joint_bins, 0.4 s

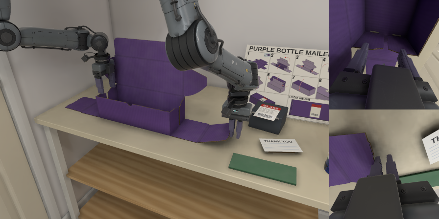R joints -11 19 11 72 -37 -59 26, 303 -425 34, 0 -4 -100, -1 -100 4, 14. L joints -12 11 -15 97 -39 -80 -37, 310 165 118, 0 0 -100, -100 4 0, 68. Torso joints 761. Base. Camera -510 -564 567, 78 41 -47, 45 -89 -3

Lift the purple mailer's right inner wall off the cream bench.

119 118 135 160 114 106 141 145 128 128 128 128 128 128 128 185 128 128 128 128
